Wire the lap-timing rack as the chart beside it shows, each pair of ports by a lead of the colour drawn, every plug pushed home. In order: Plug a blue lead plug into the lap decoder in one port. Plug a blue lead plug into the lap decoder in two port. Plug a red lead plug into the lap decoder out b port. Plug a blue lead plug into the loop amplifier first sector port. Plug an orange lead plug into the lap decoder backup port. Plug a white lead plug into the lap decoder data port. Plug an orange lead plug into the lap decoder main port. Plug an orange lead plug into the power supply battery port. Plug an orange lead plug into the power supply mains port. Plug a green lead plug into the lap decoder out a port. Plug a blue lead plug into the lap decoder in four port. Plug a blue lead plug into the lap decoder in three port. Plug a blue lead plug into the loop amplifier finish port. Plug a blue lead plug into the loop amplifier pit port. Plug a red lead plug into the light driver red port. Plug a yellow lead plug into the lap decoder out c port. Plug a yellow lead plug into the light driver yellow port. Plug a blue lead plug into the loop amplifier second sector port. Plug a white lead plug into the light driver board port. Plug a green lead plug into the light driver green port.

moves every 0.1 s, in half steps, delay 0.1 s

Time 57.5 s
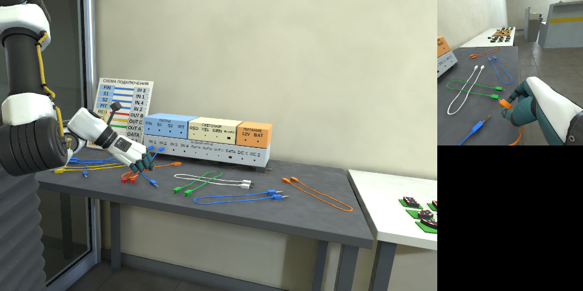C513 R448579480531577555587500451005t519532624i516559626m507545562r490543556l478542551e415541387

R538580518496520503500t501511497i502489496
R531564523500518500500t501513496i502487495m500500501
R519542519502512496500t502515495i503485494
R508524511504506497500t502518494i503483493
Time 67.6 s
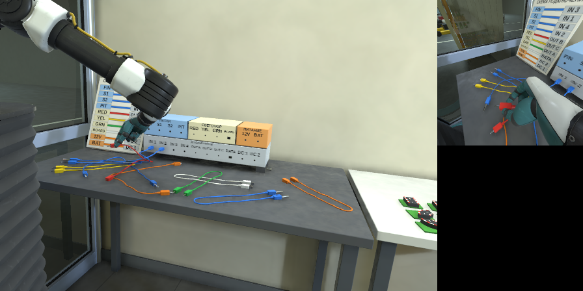C513 R411570523446581479466502594004t516533624i516558625m506545563r490543556l478542551e460518434

R469462529502558505500
R479466530502558508500
R492470532502560513500
R508476536503562515500
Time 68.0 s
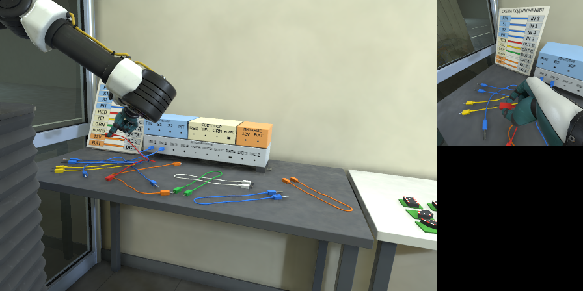C513 R406563529439580500501501600004t516533624i516558625m506545563r490543556l478542551e459518427

R521482536504562514500
R534484534505562512500
R544486533506564510500
R552486530509564509500
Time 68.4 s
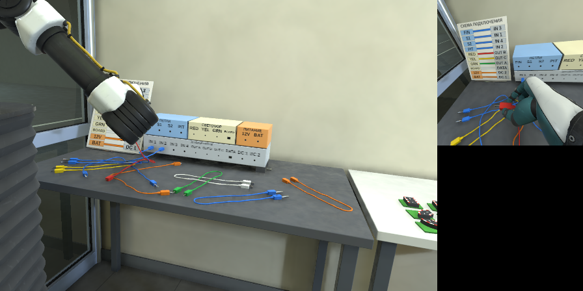C513 R411558538439572533548500587004t516533624i516558625m506545563r490543556l478542551e450531422

R560486528509562509500
R569486523509562509500
R575484520510562507500
R584486518509564505500
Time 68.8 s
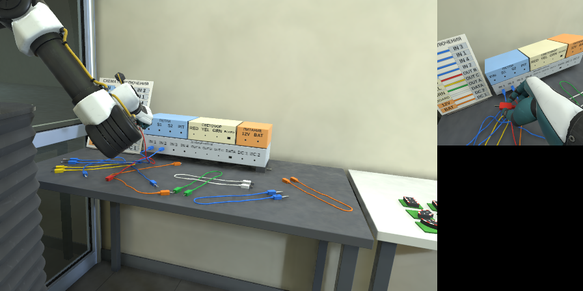C513 R425555544455565561581501558004t517533624i516558625m506545563r490543556l478542551e441539421

R590486514508564502500
R596490511506564501500
R603492507504566500500
R604496506499564497500
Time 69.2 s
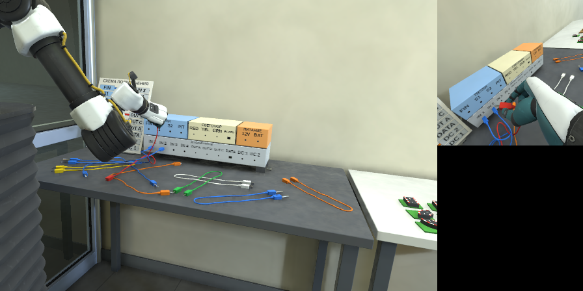C513 R443553547481561577597501523004t517533624i516558625m506545563r490543556l478542551e436543426

R606500502495564497500
R603512503487562500500
R597528505478560504500
R588544509470548509500
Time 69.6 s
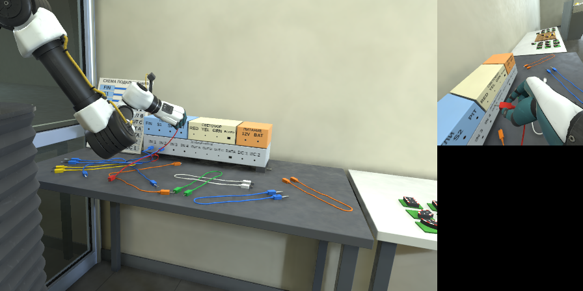C513 R466553547516563576598500479004t517533624i516558625m506545563r490543556l478542551e433545439

R585560511464532512500
R575576517468518513500t500527488
R558588522480508507500
R540592531
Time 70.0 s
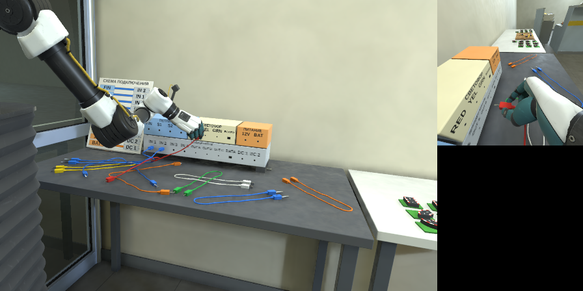C513 R485566549528579555590500455004t518533624i516558625m506545563r490543556l478542551e430543456

R525590538
R512576536
R502544522
hold
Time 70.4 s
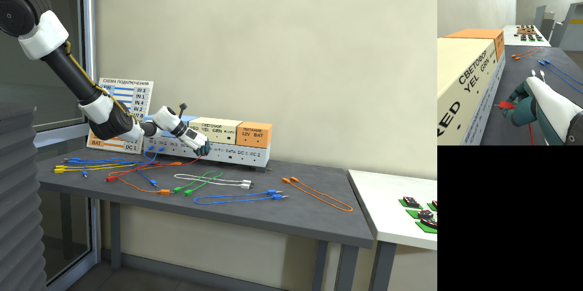C513 R491585556527581553589500454003t518533624i516558625m506545563r490543556l478542551e424541468

Rt499526489i505475488
Rt497517494i503482493
Rt497511497i502488496
hold
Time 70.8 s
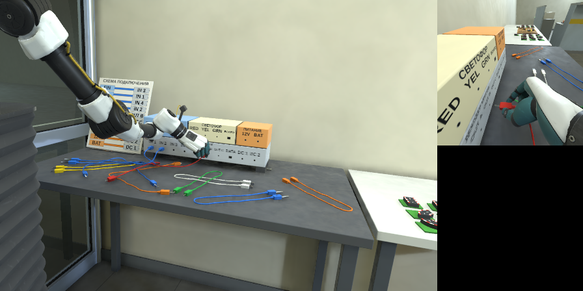C513 R491587557527581552589500455004t516532624i516558625m506545563r490543556l478542551e423540470

Rt499513496
R497494496i502489496
hold
hold
